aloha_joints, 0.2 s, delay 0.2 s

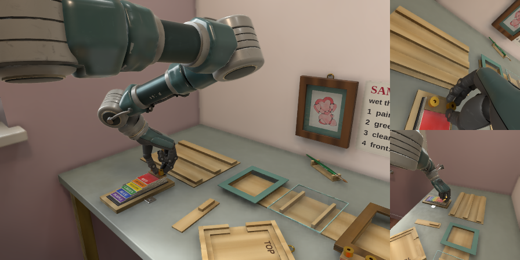R joints 76 60 -108 112 -137 91 -43, 456 -314 55, 0 1 -100, 29 -96 -1, 9, tips 15 34 124, 24 57 125, 6 59 125, -10 42 60, -21 40 54. Torso joints 742. Base. Camera -308 -279 449, 92 -17 -35, -19 -98 -4
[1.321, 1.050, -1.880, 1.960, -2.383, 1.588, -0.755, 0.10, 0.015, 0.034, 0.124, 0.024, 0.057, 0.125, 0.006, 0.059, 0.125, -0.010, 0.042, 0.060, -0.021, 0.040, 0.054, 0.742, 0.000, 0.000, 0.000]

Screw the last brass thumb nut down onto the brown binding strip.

[1.246, 0.893, -1.691, 1.624, -1.914, 1.838, -0.175, 0.00, 0.016, 0.039, 0.122, 0.024, 0.056, 0.125, 0.006, 0.057, 0.125, -0.010, 0.042, 0.060, -0.021, 0.040, 0.054, 0.743, 0.000, 0.000, 0.000]
